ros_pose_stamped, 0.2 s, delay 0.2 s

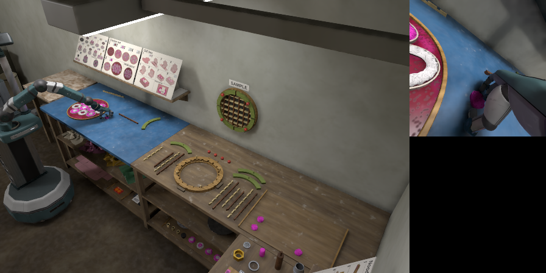R 374 627 -2, 0 0 -100, 47 88 0, 30, tips 16 16 107, 16 78 107, 6 44 74. Base. Camera 2382 -613 1393, -49 64 -59, 80 60 -1
pose: {position: {x: 0.3742, y: 0.6274, z: -0.0024}, orientation: {x: 0.240, y: 0.971, z: -0.001, w: 0.000}}
gripper: {position: 0.0299}
thumb: {thumb_x: 0.0162, thumb_y: 0.0162, thumb_z: 0.1068}
index: {index_x: 0.0161, index_y: 0.0782, index_z: 0.1073}
middle: {middle_x: 0.0057, middle_y: 0.0439, middle_z: 0.0744}
base: {forward: 0.0000, left: 0.0000, turn_left: 0.000}

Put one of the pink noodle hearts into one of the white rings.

pose: {position: {x: 0.3742, y: 0.6273, z: -0.0022}, orientation: {x: 0.240, y: 0.971, z: -0.001, w: 0.001}}
gripper: {position: 0.0225}
thumb: {thumb_x: 0.0162, thumb_y: 0.0212, thumb_z: 0.1058}
index: {index_x: 0.0167, index_y: 0.0715, index_z: 0.1073}
middle: {middle_x: 0.0062, middle_y: 0.0431, middle_z: 0.0735}
